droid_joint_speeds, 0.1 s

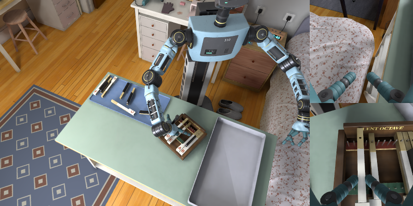R joints 51 41 -47 58 94 -106 -26, 471 -270 77, -40 52 -76, 79 61 0, 112, tips 19 -88 118, 19 88 118, -19 12 132, -19 -12 132. L joints 38 51 -35 79 -121 48 -90, 663 367 125, 70 -15 -69, -20 -98 0, 112, tips 19 88 119, 19 -88 119, -19 -17 132, -19 17 131. Torso joints 737. Base. Camera 1061 -457 1254, -55 5 -83, 9 100 0

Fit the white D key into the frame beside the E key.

[0.07, -0.14, -0.04, -0.30, -0.01, -0.10, -0.20, 0.00, 0.000, 0.000, 0.000, 0.000, 0.000, 0.000, 0.000, 0.000, 0.000, 0.000, 0.000, 0.000, 0.00, 0.00, 0.00, -0.01, 0.00, 0.00, 0.00, 0.00, 0.000, 0.000, 0.000, 0.000, 0.000, 0.000, 0.000, 0.000, 0.000, 0.000, 0.000, 0.000, 0.000, 0.000, 0.000, 0.00]
